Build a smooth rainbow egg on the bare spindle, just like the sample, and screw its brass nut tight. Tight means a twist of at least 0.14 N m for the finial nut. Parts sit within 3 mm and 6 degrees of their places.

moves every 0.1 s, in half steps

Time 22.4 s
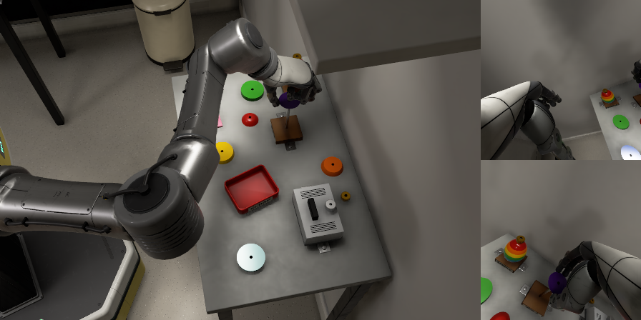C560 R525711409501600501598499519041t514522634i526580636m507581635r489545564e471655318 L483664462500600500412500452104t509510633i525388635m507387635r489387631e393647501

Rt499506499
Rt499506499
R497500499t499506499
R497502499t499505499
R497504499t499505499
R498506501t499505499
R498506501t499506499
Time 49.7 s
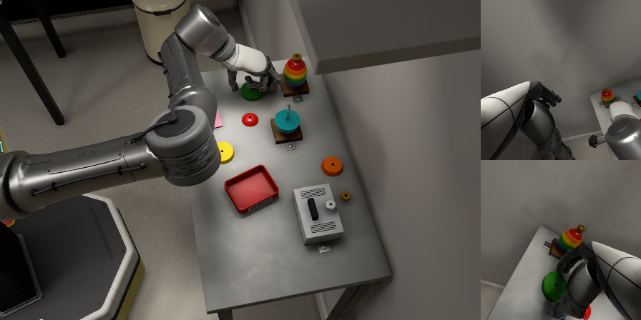C560 R506737438501600500600499496066t512509634i526592636m507592635r489544571e476666351 L483664462500600500412500452104t509510633i525388635m507387635r489387631e393647501

R497516499
hold
hold
Rt500503500m500498500
Rt501506500i499497499m500495500
Ri499493500m500495500
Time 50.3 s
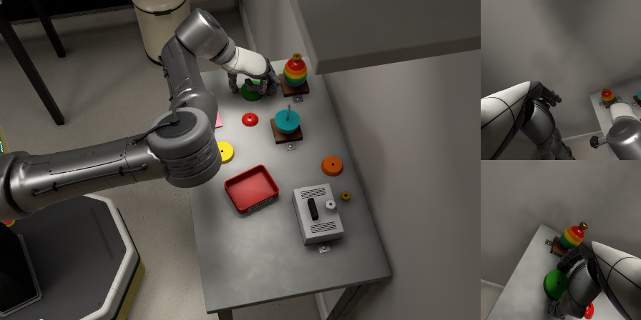C560 R506738438501600500600499496062t512512634i526591636m507590635r489544571e476667351 L483664462500600500412500452104t509510633i525388635m507387635r489387631e393647501

Rt501505501i500496500m500495500
Rt501504500i500495500m500495500
Rt501504500i500496500
Ri500498499m500499499
Rt500505499i500498499m500499499r500500497
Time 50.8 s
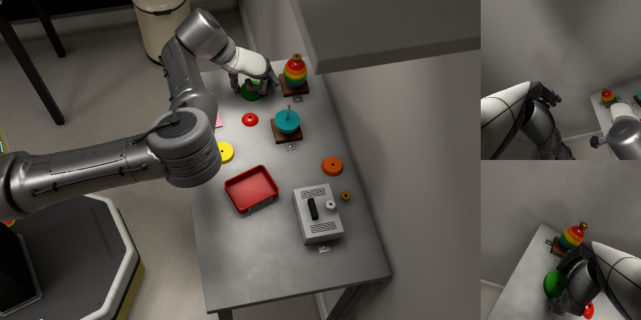C560 R506738438501600500600499496053t513516634i526585636m507585636r489544571e476667351 L483664462500600500412500452104t509510633i525388635m507387635r489387631e393647501

Rt500506499i500497499m500497499
Rt500506500i500496500r500500497
Rt500505500r500500497
hold
Rt500506499r500501497
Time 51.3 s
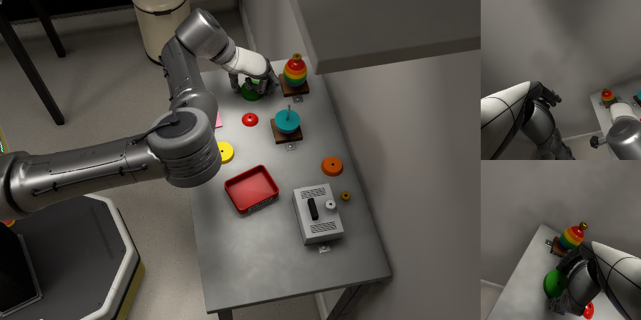C560 R506738438501600500600499496052t513516634i526584635m507585635r489544566e476667351 L483664462500600500412500452104t509510633i525388635m507387635r489387631e393647501

R498494501
R498482501
R501464496
R509446482500498500500e495470480
R520434466500494500500e494464464
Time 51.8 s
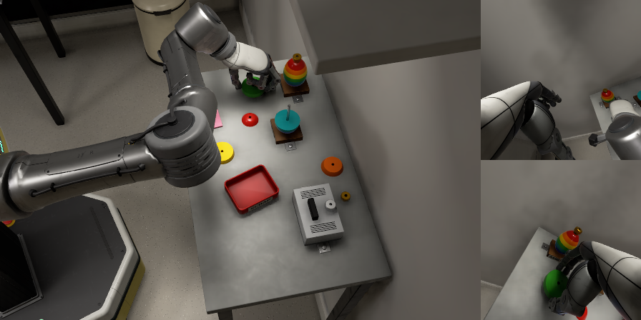C560 R507732437501600500600499496052t513516634i526584635m507585635r489545564e476663349 L483664463500600500412500452104t509510633i525388635m507387635r489387631e393647501

R533426447500490500500e493464437
R541422433500486500500e491468425
R546418425500486500500e488468420
R545420428500484500500e484472423
R541426435500486500500e485478436
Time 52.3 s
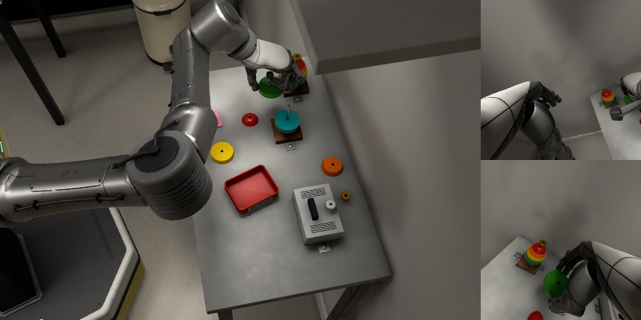C560 R517713421501600500600499508052t513516634i526584635m507585635r489545564e473654330 L483664462500600500412500452104t509510633i525388635m507387635r489387631e393647501

R534438444500488500500e487486449
R529456454500492500500e489490461
R523476463499494498500
R514502474499494498500
R507524483500494500500
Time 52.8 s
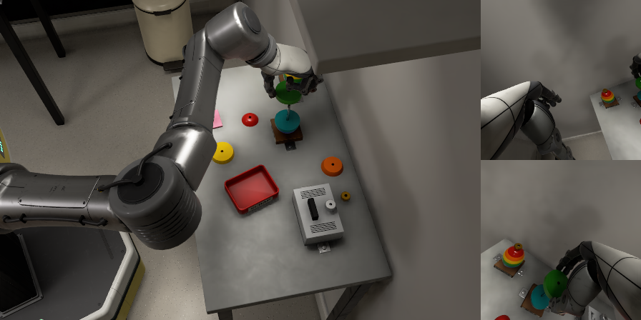C560 R525704410501600500599499516052t513516634i526584635m507585635r489545564e470652319 L483664462500600500412500452104t509510633i525388635m507387635r489387631e393647501

R502534493500494500500
R499530498
R498516501
hold
R496500501500498500500
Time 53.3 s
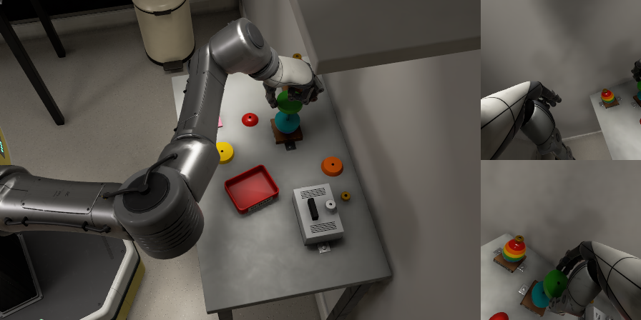C560 R525710409501600500598499518052t513516634i526584635m507585635r489545564e471655318 L483664462500600500412500452104t509510633i525388635m507387635r489387631e393647501

hold
hold
R497498499
R497500499
R496502499
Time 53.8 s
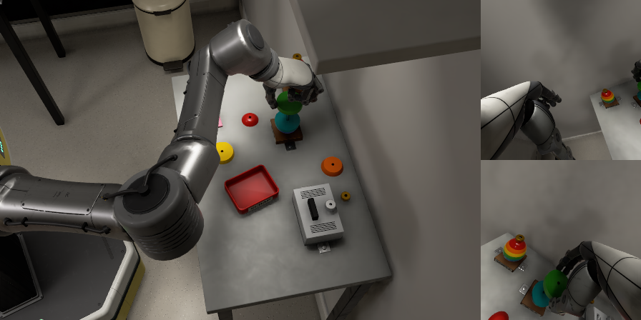C560 R525711408501600500598499519052t513516634i526584635m507585635r489545564e471655317 L483664462500600500412500452104t509510633i525388635m507387635r489387631e393647501

R496504501
R498506501
R498508501
R496516501
R496528501
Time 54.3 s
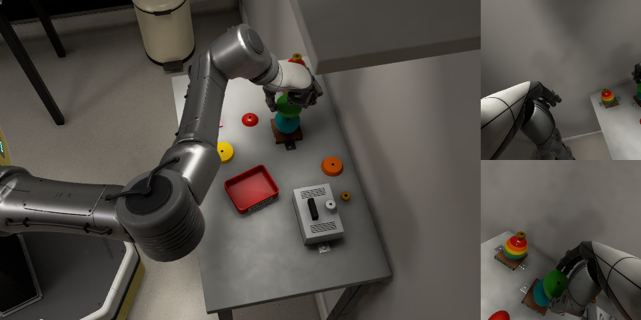C560 R525714409501600500598499519052t513517634i526584635m507585635r489545564e471657317 L483664462500600500412500452104t509510633i525388635m507387635r489387631e393647501

R496544501
R498552501e509522508
R498546501
R496532501t500504500i499498500m500498500
R496516499t500502500i500499500m500499500
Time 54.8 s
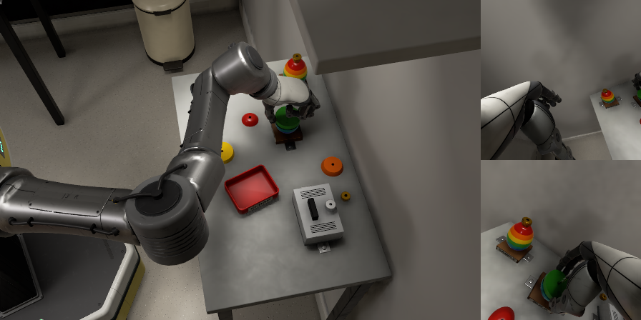C560 R525725409501600500598499519052t513516634i526585635m507585635r489545564e473661318 L483664462500600500412500452104t509510633i525388635m507387635r489387631e393647501

Rt500499500i500501500m500501500
hold
Rt500499500i500501500m500501500
Rt500499500i500501500m500501500
Rt500497500i500503500m500503500
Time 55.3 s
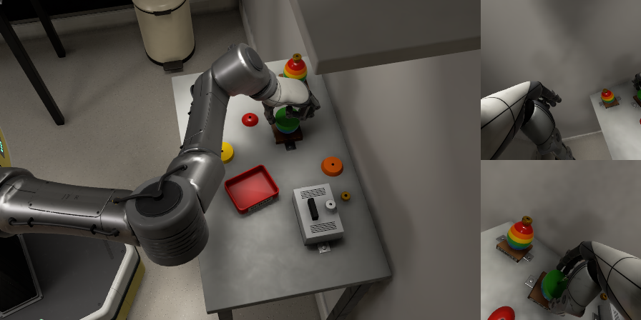C560 R525726408501600500598499519055t513515634i526586635m507587635r489545564e473662317 L483664462500600500412500452104t509510633i525388635m507387635r489387631e393647501

Rt499496500i500504500m500504500
Ri500504500r500499503
R496496501r500499505
R496482501r500499505
R498466501r500500504
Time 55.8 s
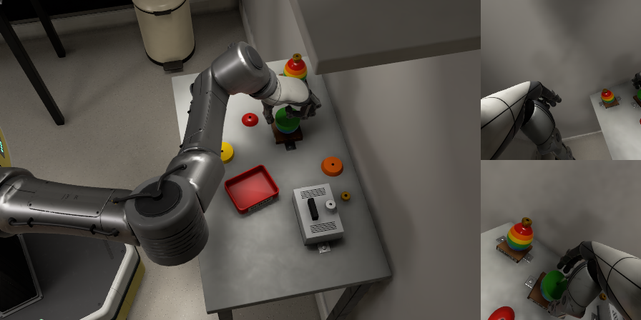C560 R525724408501600500598499519063t512511634i526591635m507590635r489543569e473661317 L483664462500600500412500452104t509510633i525388635m507387635r489387631e393647501

R498444501
R496426501
R496414501
R491416499i499499500e487460504
R471442489
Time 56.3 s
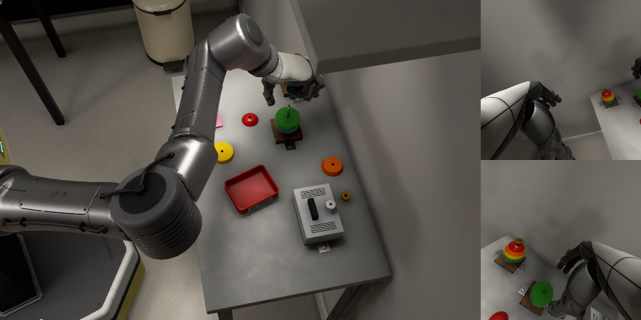C560 R524706408501600501598499519063t512511634i526590635m507591635r489544571e470654317 L483664462500600500412500452104t509510633i525388635m507387635r489387631e393647501

R447476480
R428518474500502500500
R420546470t500501500
R418564469
R417566467e494518470
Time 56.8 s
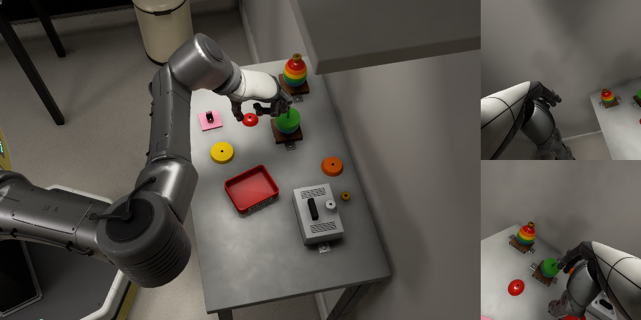C560 R506714401502600501598498518062t512512634i525590635m507591635r489544571e467654307 L483664462500600500412500452104t509510633i525388635m507387635r489387631e393647501

R418566469
R418564469499502503500
R426558474
R440550478
R462540488
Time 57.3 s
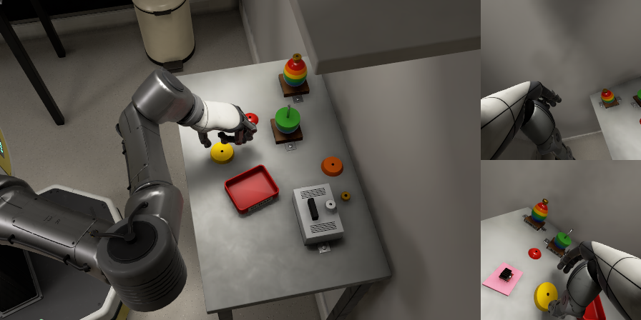C560 R489728394502600501598498517062t512512634i525590635m507591635r489544571e466659301 L483664462500600500412500452104t509510633i525388635m507387635r489387631e393647501

R481532494
R493518498
R496506501500500500500
hold
hold
R496512501
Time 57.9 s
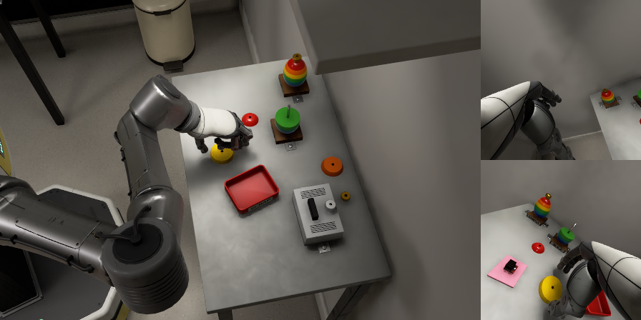C560 R488732394501600500598499517062t512512634i525590635m507591635r489544571e467662301 L483664462500600500412500452104t509510633i525388635m507387635r489387631e393647501

R496524501
R498530501e508514510
R498526501
R498516501
hold
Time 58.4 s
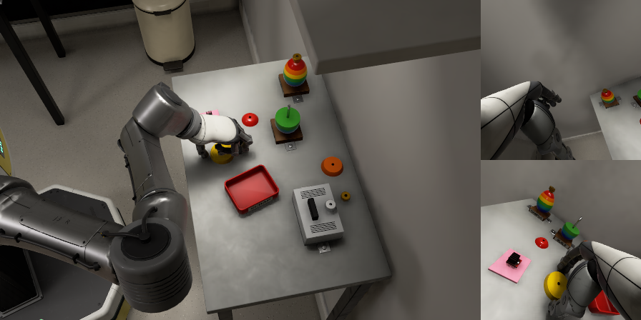C560 R488738394501600500598499517062t512512634i525590635m507591635r489544571e468665302 L483664462500600500412500452104t509510633i525388635m507387635r489387631e393647501

hold
Rt500502500i500498500m500498500
Rt501505500i500495500m500495500
Ri500492500m500492500
Rt501504500i500495500m500495500
Rt501504500i500495500m500495500
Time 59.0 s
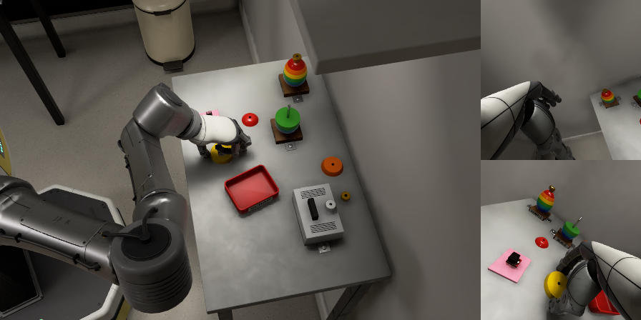C560 R488738394501600500598499517051t513516634i525583635m507584635r489544571e468665302 L483664462500600500412500452104t509510633i525388635m507387635r489387631e393647501

Rm500496500
Rt500499500i501500500m499500500
Rt500504500i500498500m500499500r500500499
Rt500506499m500499499r500500497
Ri500496499m500497499
Rt500506499m500496499r500500497
Rt500505500r500500497
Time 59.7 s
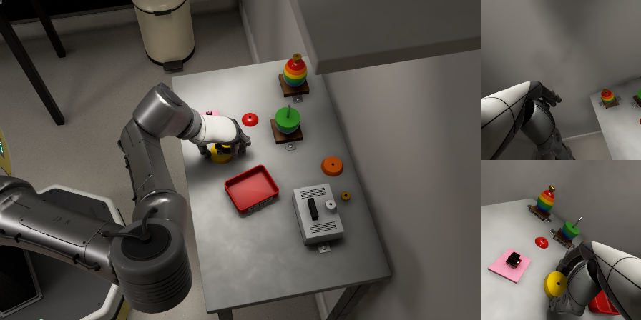C560 R488738394501600500598499517047t513518634i526581635m507581635r489544568e468665302 L483664462500600500412500452104t509510633i525388635m507387635r489387631e393647501

Rt500506500m500497500r500500497
R496494499t500506500r500501497
R496482501
R501468502
R513452508
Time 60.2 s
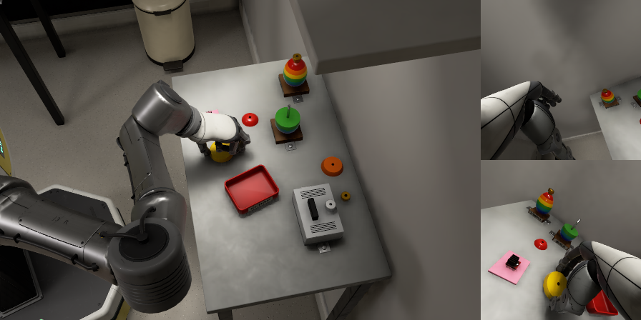C560 R488735394501600500598499517047t513518634i526581635m507581635r489545564e468663302 L483664462500600500412500452104t509510633i525388635m507387635r489387631e393647501

R530442513
R552434523
R569432529e502470525
R577430533e505470532
R579428533499498498500e506474536
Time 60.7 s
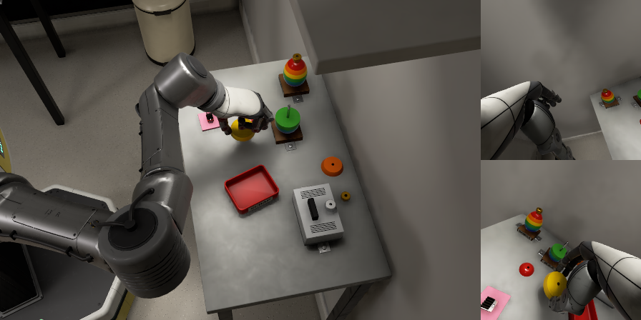C560 R502720399501600500598499517047t513518634i526581635m507581635r489545564e467656306 L483664462500600500412500452104t509510633i525388635m507387635r489387631e393647501

R574430532
R572434531
R561444526
R549456521
R540472518
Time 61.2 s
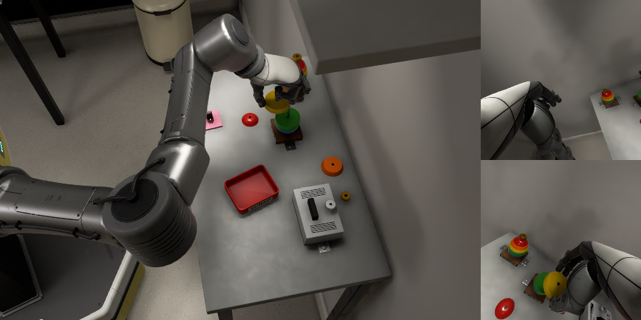C560 R520705406501600500598499518047t513518634i526581635m507581635r489545564e469652314 L483664462500600500412500452104t509510633i525388635m507387635r489387631e393647501

R533490516
R523512511
R513528506501498497500e508514512
R505534503e506514506
R498528501
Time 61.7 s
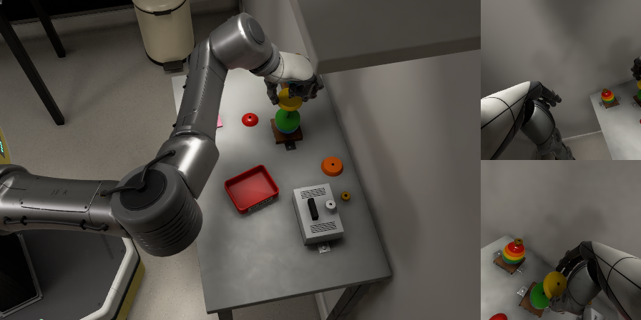C560 R526709409501600500598499519047t513518634i526581635m507581635r489545564e470654318 L483664462500600500412500452104t509510633i525388635m507387635r489387631e393647501

R496516499500500500500
hold
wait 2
R498498501
R498500501
R498504501
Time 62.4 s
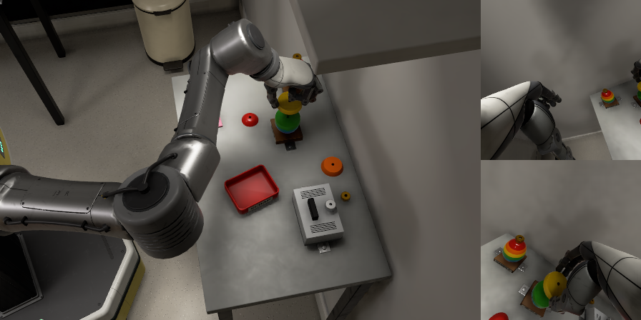C560 R526711409501600500598499519047t513518634i526581635m507581635r489545564e471655318 L483664462500600500412500452104t509510633i525388635m507387635r489387631e393647501

R498506501
R496506501
R496506501
R496514501
R498522501
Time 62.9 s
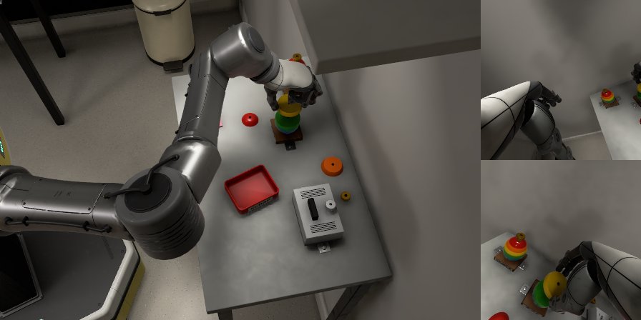C560 R526714409501600500598499519047t513518634i526581635m507581635r489545564e471656318 L483664462500600500412500452104t509510633i525388635m507387635r489387631e393647501

R498534501
R496538501
R496536501
R496524501t500505499i499498500m500498499
R496512501t500502500i500499500m500499500
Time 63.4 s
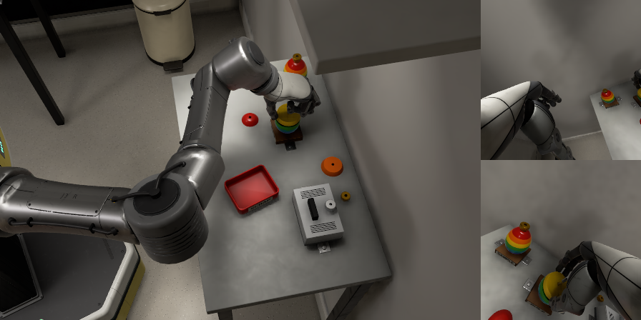C560 R526722409501600500598499519047t513518634i526581635m507581635r489545564e473661318 L483664462500600500412500452104t509510633i525388635m507387635r489387631e393647501

Rt500499500i500501500m500501500
R498498501
Rt500499500i500501500m500501500
Rt500499500i500501500m500501500
Rt499497500i500503500m500503500
Rt499496500i500504500m500504500
Rt500497500i500504500m500505500r500500502
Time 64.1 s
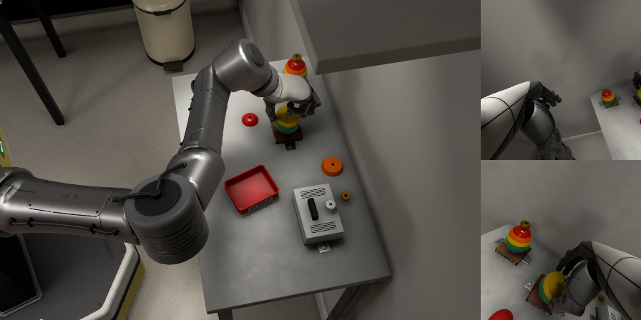C560 R526723409501600500598499519054t513514634i526584635m507585635r489545564e473661318 L483664462500600500412500452104t509510633i525388635m507387635r489387631e393647501

R496494501t500499500m500503500r500499504
R496482501t500501500i500502500r500499505
R497464499r500499505e496480508
R503446495
R507438489500502500500t500501500i499500500r500500502
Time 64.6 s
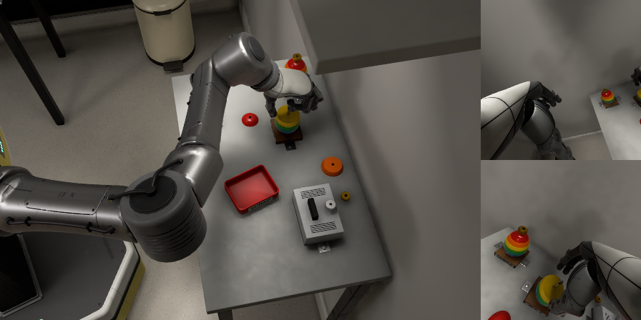C560 R526717409501600500598499519057t513514634i526587635m507588635r489543570e472657318 L483664462500600500412500452104t509510633i525388635m507387635r489387631e393647501

R516458480500510500500t500501500i500499500m500499500r500500501
R525484473500518500500
R528508471500526500500
R526518472500534500500
R525520473499536498500
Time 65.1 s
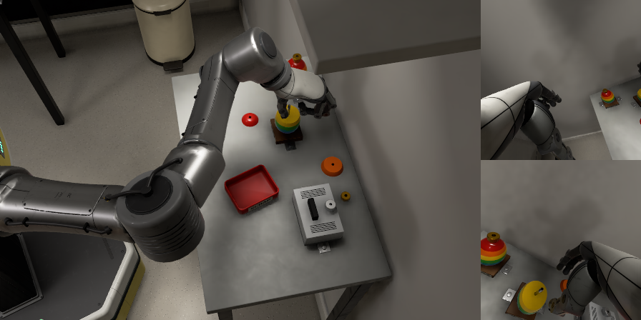C560 R533714402501600501600499501056t513514634i526587635m507587635r489543571e471657318 L483664462500600500412500452104t509510633i525388635m507387635r489387631e393647501

R523520473497536499500
R523520475497538499500e510510528
R523520475500538500500e510510530
R523520475499538498500e508508529
R523520473497536499500
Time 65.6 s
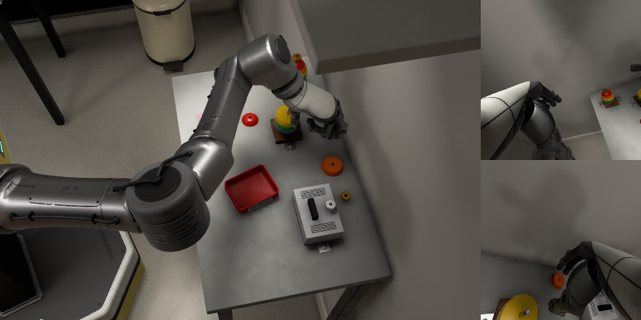C560 R539720395501600500595499469056t513514634i526587635m507587635r489543571e473659322 L483664462500600500412500452104t509510633i525388635m507387635r489387631e393647501

R523520473497536499500
R523520473500536500500
R523520475500536500500
R525518475499538498500
R523520475499538498500
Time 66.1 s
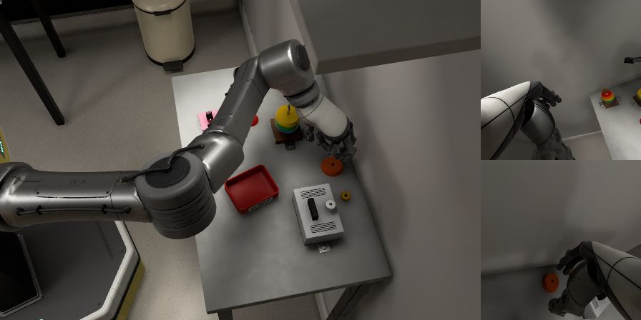C560 R546726388501600500580499440056t513514634i526587635m507587635r489543571e475663329 L483664462500600500412500452104t509510633i525388635m507387635r489387631e393647501

R521522476499536498500
R513524483498532501500
R506524492498528501500
R501516497499516498500
R498504501499506498500
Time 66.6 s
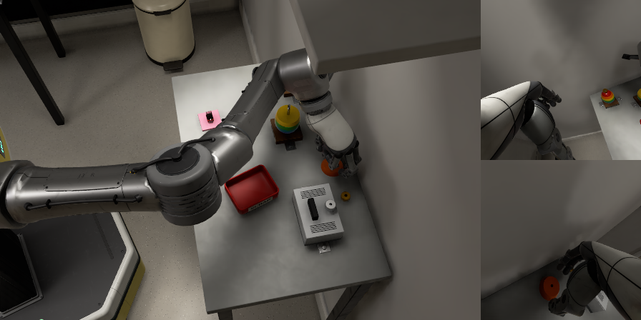C560 R550732385501600499562499421056t513514634i526587635m507587635r489543571e477668336 L483664462500600500412500452104t509510633i525388635m507387635r489387631e393647501

hold
hold
R500510500
R503524501e503512514
R500530500
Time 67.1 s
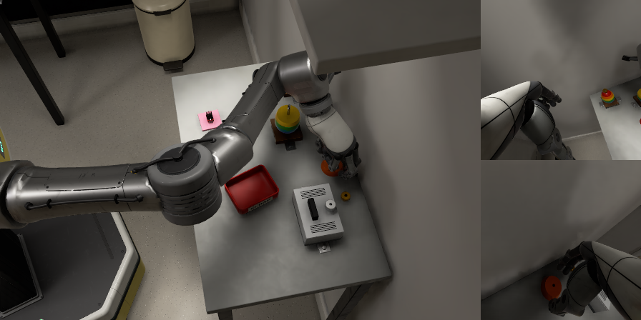C560 R551734385501600499561499421056t513514634i526587635m507587635r489543571e477669336 L483664462500600500412500452104t509510633i525388635m507387635r489387631e393647501

R498524501
R496514501
hold
hold
Rt500501500i500498500m500498500
Rt501505500i500495500m500495500
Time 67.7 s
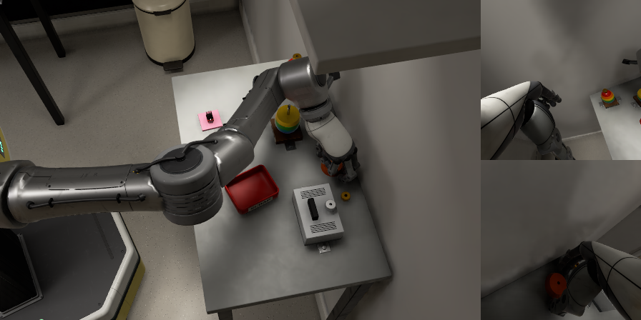C560 R551738385501600499561499421055t513515634i526586635m507586635r489543571e478671337 L483664462500600500412500452104t509510633i525388635m507387635r489387631e393647501

Rt501508500i500492500m500491500
Rt502510500i500495500m500495500
Rt501504500i500496500m500495500
Rt501504500i500496500m500496500
Rt500502499i499499500m500498499
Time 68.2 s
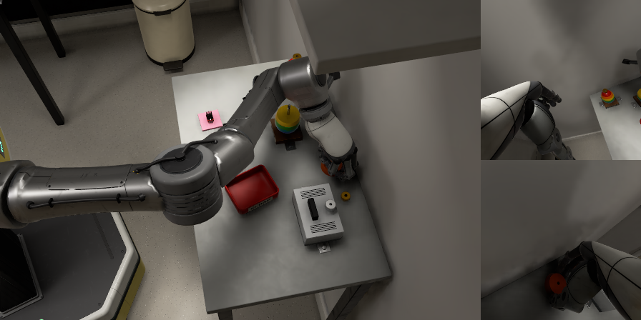C560 R551738385501600499561499421039t514523635i526578635m507578636r489543571e478670337 L483664462500600500412500452104t509510633i525388635m507387635r489387631e393647501

Rt500504499r500500498
Rt501506499i499499500m500498499r500500497
Ri500497500r500500497
R497498499t500504500m500497500r500500497
Rr500501498
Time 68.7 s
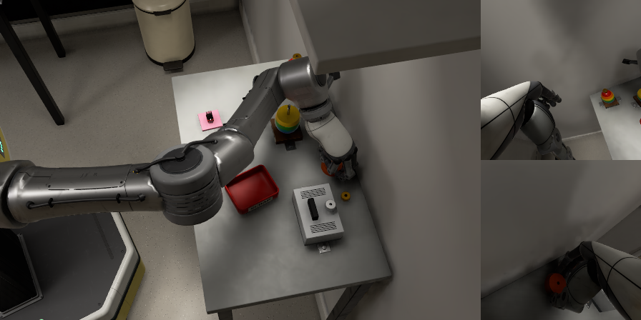C560 R551738384501600499561499421037t514524634i526578635m507577635r489543567e478670337 L483664462500600500412500452104t509510633i525388635m507387635r489387631e393647501

Rr500501498
R494498500t500505499
R482498502
R467498503
R448498503500498500500
R433498502
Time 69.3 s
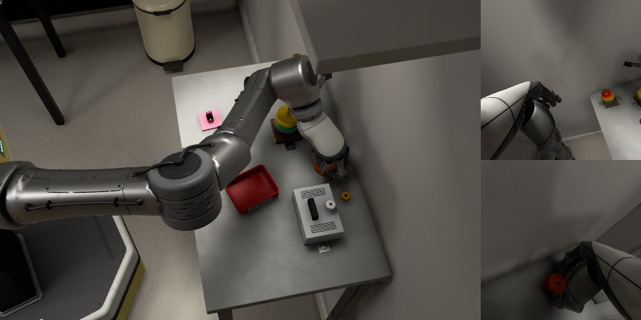C560 R545738385501600499562498421037t514524634i526578636m507577635r489544566e477669333 L483664462500600500412500452104t509510633i525388635m507387635r489387631e393647501

R424498500500498500500
R420498500501498502500t500504499e494484475
R417498503499498503500
R417498511499498503500
R422500524499498503500t499504499m500497499
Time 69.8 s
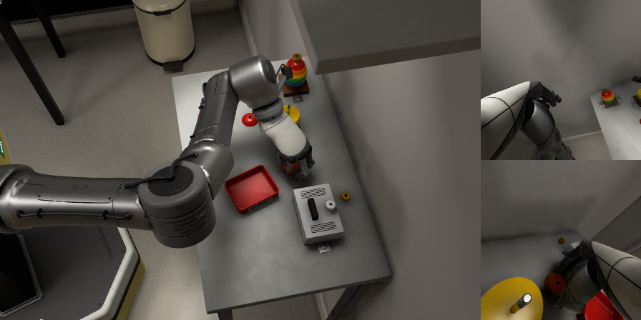C560 R525738386502600499563498423036t514525634i526578636m507577635r489544566e475665325 L483664462500600500412500452104t509510633i525388635m507387635r489387631e393647501

R426500536501498502500t499504500
R429500545501498502500t499504500
R429500547499496503500t499504500e505496539
R427500541499498503500t499504499e503492539
R422500531t499504499e499480534
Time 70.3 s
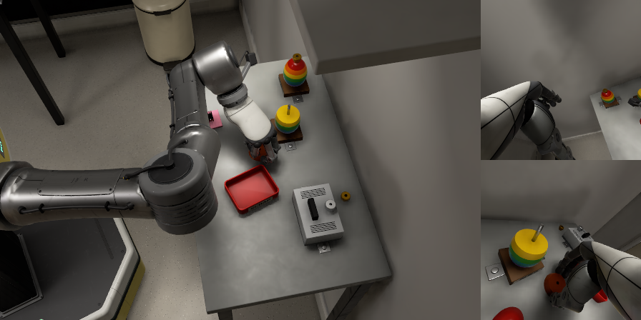C560 R507738395502600499565498424036t514525634i526577636m507577635r489544566e476663331 L483664462500600500412500452104t509510633i525388635m507387635r489387631e393647501

R419500517501502502500t499503499e494470527
R416500507501504502500t499503500e494472525
R416500501499506503500t499504500e491466524
R421500497499506503500t499504500m500498500e491468524
R440500497499506503500t499504499e496484518
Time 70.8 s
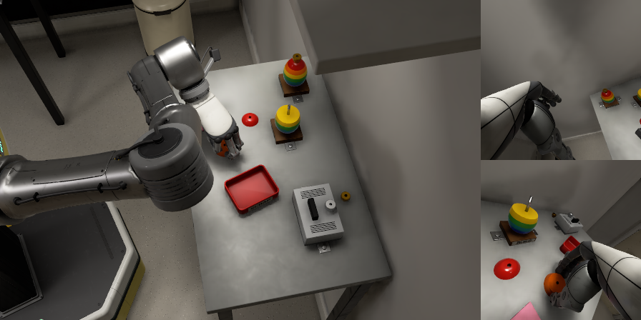C560 R487738397502600499563498422036t514525634i526577636m507577635r489544566e474655336 L483664462500600500412500452104t509510633i525388635m507387635r489387631e393647501

R461500498t499504499e503506508
R475500500499504503500t499503499
R477500501t499503499
R468506511t499503499e492474532
R459512516499498504500t498504499e455396579
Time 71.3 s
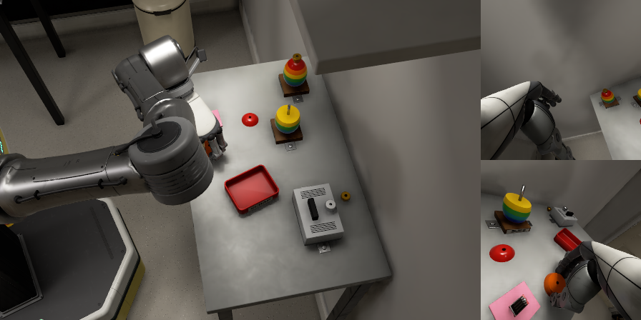C560 R479738398501600499561499420036t514525634i526578636m507577635r489544566e473653339 L483664462500600500412500452104t509510633i525388635m507387635r489387631e393647501

R468504506499502503500t499504500e401322620
R469498502500508500500t499503500e351308660
R461494511501512497500t499503500e354364655
R456494532499510498500t499503500m500496499e389432628
R459496554500506500500t499504499i500496499m500497499e438484591
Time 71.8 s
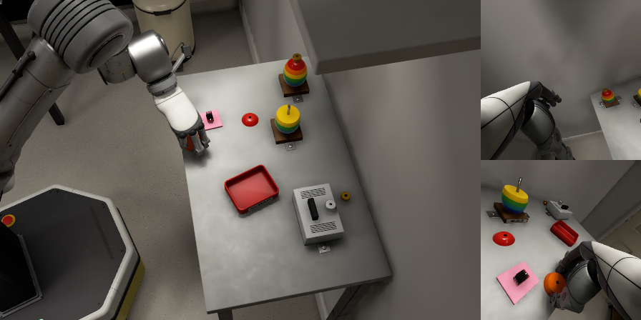C560 R470738402501600499556499417037t514524634i526578636m507577635r489544566e444617372 L482664463500600500412500452104t509510633i525388635m506387635r489387631e394647501

R468498568500504500500t499505499e469508570
R475498576500500500500t499505499
R480498579500494500500t499505500
R482498578500490500500t499504500
R486500577500486500500t499504499m500499500
